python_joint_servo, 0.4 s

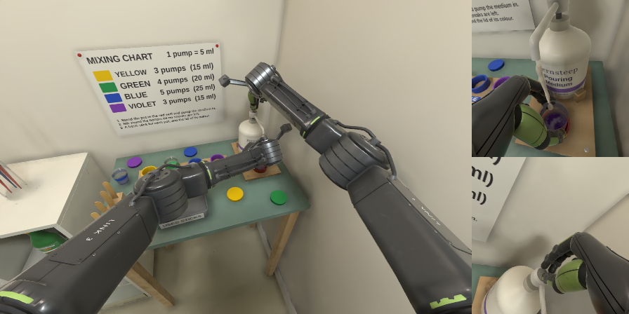R joints 83 2 -61 43 28 -65 48, 756 -68 225, 25 -2 -97, 96 -14 25, 2, tips 15 39 124, 23 56 126, 6 55 125, -10 41 66, -22 39 60. L joints 70 -9 -83 50 24 -74 122, 647 -94 60, 33 -33 -89, -71 -70 0, 43, tips 16 -14 125, 24 -72 125, 6 -72 125, -10 -43 56, -22 -41 51. Torso joints 453. Base. Head 0 43. Camera 106 -1 577, 73 0 -68, 0 -100 0
right.servo_j([1.444, 0.042, -1.070, 0.744, 0.481, -1.135, 0.842])
right.gripper.move(0.002)
right.move_thumb(0.015, 0.039, 0.124)
right.move_index(0.023, 0.056, 0.126)
right.move_middle(0.006, 0.055, 0.125)
right.move_ring(-0.010, 0.041, 0.066)
right.move_little(-0.022, 0.039, 0.060)
left.servo_j([1.227, -0.161, -1.449, 0.880, 0.421, -1.293, 2.126])
left.gripper.move(0.043)
left.move_thumb(0.016, -0.014, 0.125)
left.move_index(0.024, -0.072, 0.125)
left.move_middle(0.006, -0.072, 0.125)
left.move_ring(-0.010, -0.043, 0.056)
left.move_little(-0.022, -0.041, 0.051)
torso.move(0.453)
base.move(0.000, 0.000, 0.000)
head.move(0.001, 0.750)

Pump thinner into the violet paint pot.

right.servo_j([1.420, 0.036, -1.073, 0.723, 0.467, -1.107, 0.847])
right.move_thumb(0.015, 0.037, 0.125)
right.move_index(0.024, 0.056, 0.125)
right.move_middle(0.006, 0.056, 0.125)
right.move_ring(-0.010, 0.040, 0.066)
right.move_little(-0.021, 0.039, 0.059)
left.servo_j([1.225, -0.171, -1.449, 0.853, 0.424, -1.279, 2.118])
left.gripper.move(0.028)
left.move_thumb(0.017, -0.028, 0.123)
left.move_index(0.023, -0.065, 0.124)
left.move_middle(0.006, -0.067, 0.124)
left.move_little(-0.021, -0.041, 0.052)
